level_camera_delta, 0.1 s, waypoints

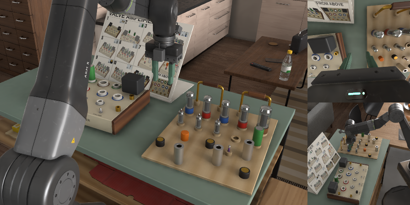R 34 460 969, 0 100 0, 89 0 -45, 44. Base. Camera 610, 0 49 87, 100 -1 0

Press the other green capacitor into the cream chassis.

R546505472500499501500 B500500500
